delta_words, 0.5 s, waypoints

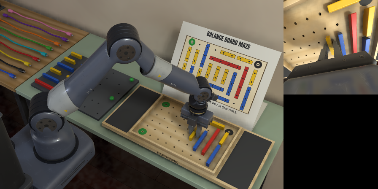R 181 1073 934, -1 100 -1, 83 0 -56, 19. Base. Camera 1130, -1 68 73, 100 2 0

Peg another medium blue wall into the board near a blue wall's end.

R left 13 up 27 away 7 cw 2 B500500500
